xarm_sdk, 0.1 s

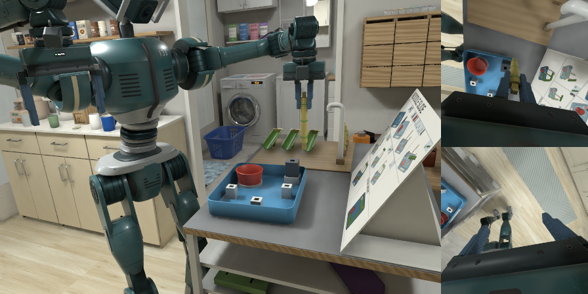R 368 -299 319, 0 0 -100, 0 -100 0, 110. L 455 312 233, -1 1 -100, 88 48 0, 19. Base. Camera 1027 -459 423, -75 59 -31, 64 77 -8
right.set_servo_cartesian([368.4, -299.2, 318.6, 180.0, 0.0, -0.1])
right.set_gripper_position(850)
left.set_servo_cartesian([455.4, 312.2, 233.0, -179.9, -0.6, 118.5])
left.set_gripper_position(146)
base.move(0.0, 0.0, 0.0)

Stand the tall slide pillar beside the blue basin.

right.set_servo_cartesian([368.3, -299.1, 318.7, 180.0, 0.0, -0.1])
left.set_servo_cartesian([474.1, 261.8, 232.4, -179.9, -0.1, 119.0])
left.set_gripper_position(2)
